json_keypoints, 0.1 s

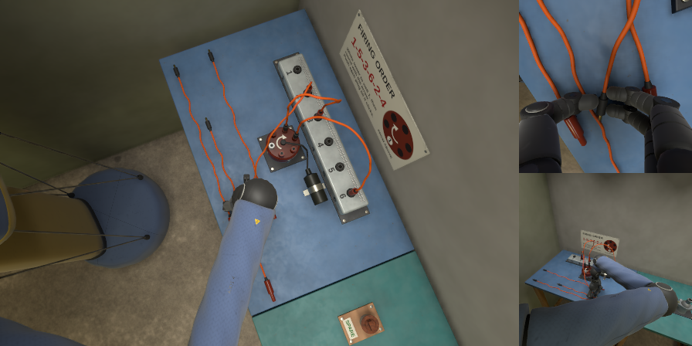R 662 -376 2, -1 -1 -100, 87 -49 -1, 11, tips 0 -22 158, 15 11 160, -15 12 160. Base. Camera 651 -466 1121, 9 15 -98, 88 -48 0
{"arm": {"points": [664.0, -374.9, 122.2, 648.8, -368.2, 2.4, 675.8, -383.4, 2.1], "thumb": [0.0, -22.2, 157.6], "index": [15.2, 10.7, 159.8], "middle": [-15.2, 12.0, 159.9]}, "base": [0.0, 0.0, 0.000]}

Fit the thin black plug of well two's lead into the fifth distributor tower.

{"arm": {"points": [663.0, -374.5, 119.3, 650.7, -369.4, -0.6, 673.2, -382.2, -0.7], "thumb": [0.0, -17.2, 157.6], "index": [15.2, 8.7, 158.8], "middle": [-15.2, 9.0, 158.9]}}
